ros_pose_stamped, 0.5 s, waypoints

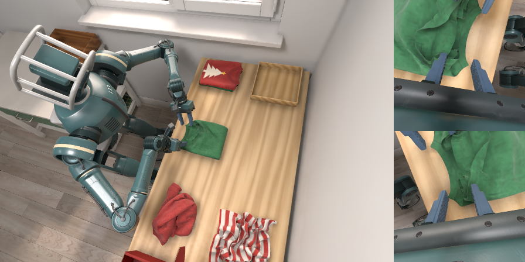R 385 -45 33, 32 41 -86, 93 -33 19, 42. L 401 63 33, 15 -49 -86, -95 16 -25, 45. Base. Camera 666 -439 1045, -18 41 -89, 98 13 -14
right_pose: {position: {x: 0.3849, y: -0.0447, z: 0.0330}, orientation: {x: -0.772, y: -0.576, z: -0.258, w: 0.072}}
right_gripper: {position: 0.0423}
left_pose: {position: {x: 0.4012, y: 0.0635, z: 0.0332}, orientation: {x: 0.601, y: -0.754, z: 0.247, w: 0.099}}
left_gripper: {position: 0.0446}
base: {forward: 0.0000, left: 0.0000, turn_left: 0.000}

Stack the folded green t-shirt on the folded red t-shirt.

right_pose: {position: {x: 0.3818, y: -0.0442, z: 0.0408}, orientation: {x: -0.766, y: -0.596, z: -0.211, w: 0.116}}
right_gripper: {position: 0.0441}
left_pose: {position: {x: 0.3993, y: 0.0642, z: 0.0415}, orientation: {x: 0.621, y: -0.748, z: 0.185, w: 0.145}}
base: {forward: -0.0001, left: 0.0000, turn_left: 0.000}
